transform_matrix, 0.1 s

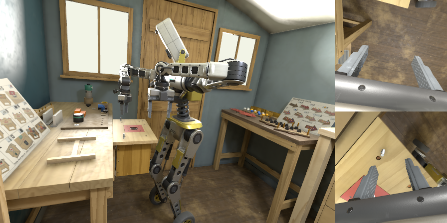R 353 -162 944, 0 0 -100, -70 -71 -1, 50. L 335 270 1045, 1 1 -100, -97 25 0, 80. Base. Camera 713 891 1251, -55 -80 -25, -84 54 10
right matrix: 0.713 -0.701 0.004 0.353 -0.701 -0.713 0.005 -0.162 0.000 -0.006 -1.000 0.944; gripper: 0.050
left matrix: -0.249 -0.968 0.007 0.335 -0.968 0.249 0.006 0.270 -0.008 -0.005 -1.000 1.045; gripper: 0.080
base: 0.000 0.000 0.000

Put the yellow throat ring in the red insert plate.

right matrix: 0.713 -0.701 0.001 0.357 -0.701 -0.713 -0.004 -0.218 0.004 0.002 -1.000 0.950; gripper: 0.065
left matrix: -0.249 -0.968 0.008 0.335 -0.968 0.249 0.006 0.270 -0.008 -0.006 -1.000 1.046
